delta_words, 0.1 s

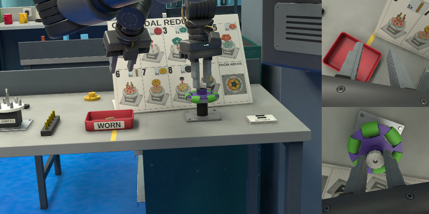R 99 289 1322, 0 100 0, -83 0 -55, 25. L -114 228 1283, -24 75 61, 93 0 36, 38. Base. Camera 1236, -1 26 97, 100 4 0

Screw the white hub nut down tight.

R right 1 near 1 cw 2 close 9 L right 0 B500500500
